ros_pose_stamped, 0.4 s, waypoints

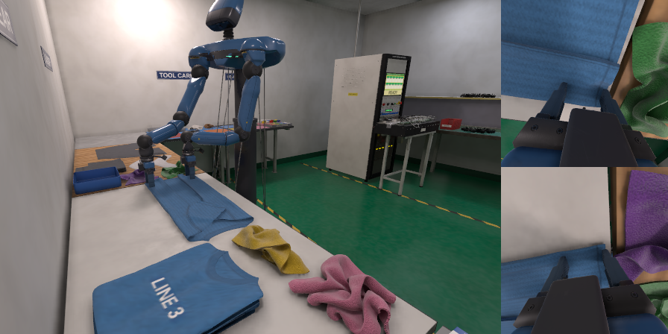R 611 -81 800, 0 0 -100, -34 -94 0, 65. L 400 -5 799, 0 0 -100, -34 -94 0, 64. Base. Camera 1315 1121 1278, -77 -57 -29, -60 80 -1
right_pose: {position: {x: 0.6112, y: -0.0811, z: 0.7998}, orientation: {x: 0.985, y: -0.175, z: -0.001, w: 0.001}}
right_gripper: {position: 0.0651}
left_pose: {position: {x: 0.4004, y: -0.0050, z: 0.7989}, orientation: {x: -0.985, y: 0.175, z: -0.002, w: 0.000}}
left_gripper: {position: 0.0642}
base: {forward: 0.0000, left: 0.0000, turn_left: 0.000}

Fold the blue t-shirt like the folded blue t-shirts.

right_pose: {position: {x: 0.6117, y: -0.0810, z: 0.7943}, orientation: {x: 0.985, y: -0.175, z: -0.001, w: 0.001}}
left_pose: {position: {x: 0.4004, y: -0.0051, z: 0.7940}, orientation: {x: -0.985, y: 0.175, z: -0.002, w: 0.000}}
base: {forward: 0.0001, left: 0.0001, turn_left: 0.000}
